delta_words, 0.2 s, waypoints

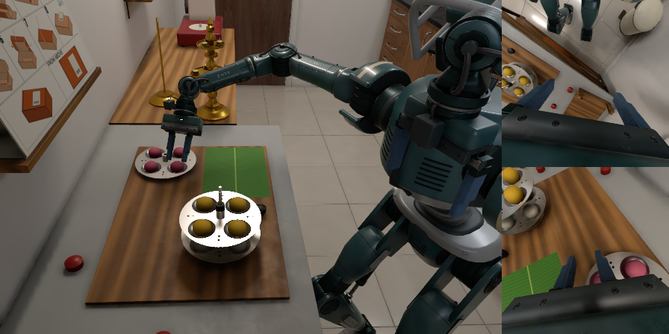R -198 632 929, -13 74 -66, -98 0 20, 35. L 264 338 444, 0 100 0, 44 0 -90, 110. Base. Camera 729, 2 58 81, 100 -3 0

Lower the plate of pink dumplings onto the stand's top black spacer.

R left 26 down 13 away 44 cw 8 L right 0 B500500500
